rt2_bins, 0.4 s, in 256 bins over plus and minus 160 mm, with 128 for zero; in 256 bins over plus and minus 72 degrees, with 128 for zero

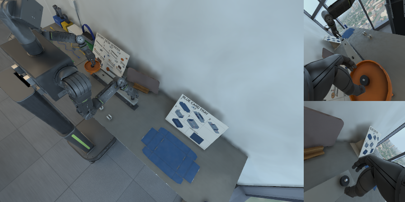R 405 -252 180, 0 0 -100, 46 -89 0, 51, tips 11 8 104, 20 71 105, 4 72 105, -8 34 53, -18 33 47. L 411 245 185, 0 -1 -100, 5 100 -1, 50, tips 14 -7 104, 20 -70 105, 5 -70 106, -8 -34 54, -18 -33 48. Base. Camera -65 -666 1251, 44 21 -87, 62 -78 12

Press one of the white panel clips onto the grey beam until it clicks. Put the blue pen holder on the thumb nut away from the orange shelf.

0 128 128 131 128 128 128 95 128 128 128 128 128 128 128 128 128 128 128 129 128 128 129 128 128 141 128 128 128 96 128 128 128 128 128 128 128 128 128 128 128 129 128 129 129 128 128 128
